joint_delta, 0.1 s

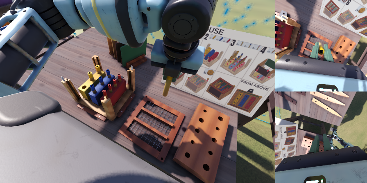R joints 158 65 -106 106 -68 105 101, 440 -366 302, 0 0 -100, -86 -51 0, 14. L joints 128 26 -84 113 85 -98 -85, 474 78 216, 30 4 -95, 16 -99 0, 17. Torso joints 388. Base. Head 29 52. Camera 188 36 484, 55 30 -78, 48 -88 0

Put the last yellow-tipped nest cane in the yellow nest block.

R499500499500499499500500 L511566499548525474575493 B500500500
